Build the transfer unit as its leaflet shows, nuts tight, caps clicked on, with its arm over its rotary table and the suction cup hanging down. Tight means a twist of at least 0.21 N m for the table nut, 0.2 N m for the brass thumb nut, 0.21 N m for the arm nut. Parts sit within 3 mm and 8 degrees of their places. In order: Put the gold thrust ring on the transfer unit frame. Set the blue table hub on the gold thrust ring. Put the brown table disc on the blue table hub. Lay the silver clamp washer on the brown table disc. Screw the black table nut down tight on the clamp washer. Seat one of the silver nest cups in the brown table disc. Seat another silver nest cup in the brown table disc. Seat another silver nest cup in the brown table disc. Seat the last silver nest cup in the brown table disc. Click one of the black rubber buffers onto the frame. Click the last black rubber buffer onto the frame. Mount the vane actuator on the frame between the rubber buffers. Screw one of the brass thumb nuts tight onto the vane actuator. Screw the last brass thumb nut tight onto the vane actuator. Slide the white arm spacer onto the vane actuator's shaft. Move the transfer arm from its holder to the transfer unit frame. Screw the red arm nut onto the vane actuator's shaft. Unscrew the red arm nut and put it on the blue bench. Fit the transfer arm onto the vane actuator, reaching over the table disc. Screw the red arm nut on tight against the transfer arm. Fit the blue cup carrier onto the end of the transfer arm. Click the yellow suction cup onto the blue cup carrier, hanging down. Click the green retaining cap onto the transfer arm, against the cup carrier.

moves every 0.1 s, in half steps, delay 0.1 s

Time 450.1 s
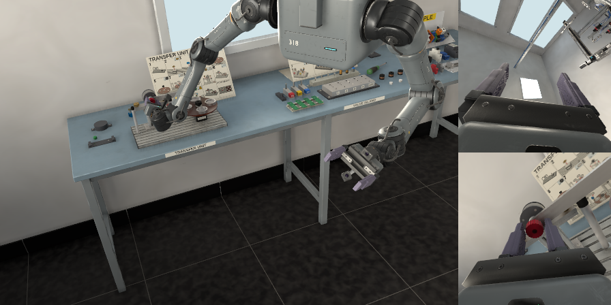C533 R390716707465500594589532533039e462649679 L560664476435472430559540430094e652671586

R500500500537500399500
R500500500537500399500
R500500500537500399500
R500500500537502399500
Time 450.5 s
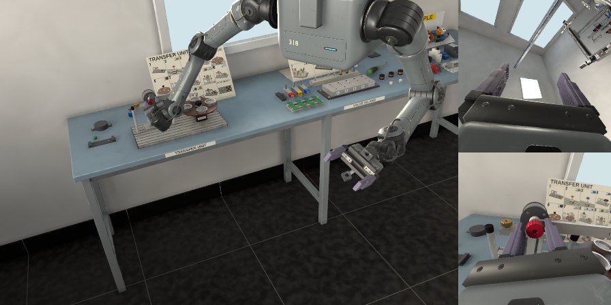C533 R390716707464500593582452531039e461646681 L560664476435472430559540430094e652671586

R500500500538502401500
R500500500537500399500
R500500500537500399500
R500500500538500401500
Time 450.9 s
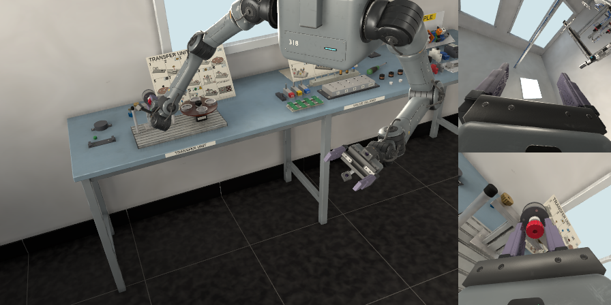C533 R390716707465500594522403508039e461646680 L560664476435472430559540430094e652671586

R500500500537502399500
R500500500537502399500
R500500500535500400500e494504487
R500502500534500407500
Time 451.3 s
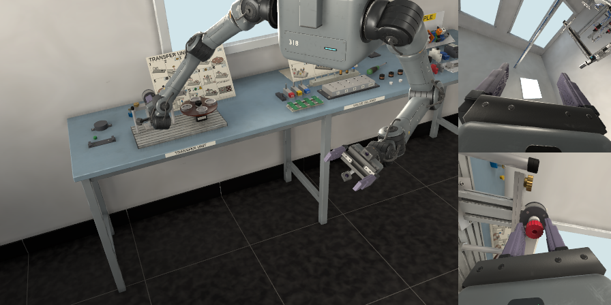C533 R390716707465500594449416480039e459647677 L560664476435472430559540430094e652671586

R500500500521500443500
R499500498508502480500
R500500500
R500502500498500501461
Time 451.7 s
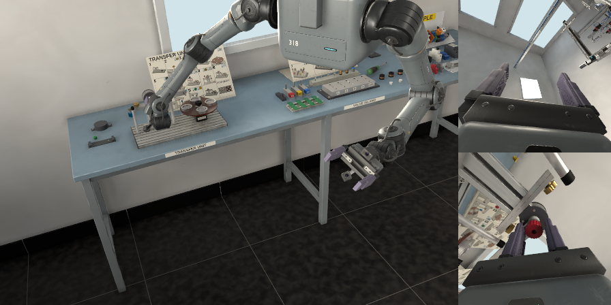C533 R390716707465500594423443471039e458648675 L560664476435472430559540430094e652671586

hold
hold
hold
hold
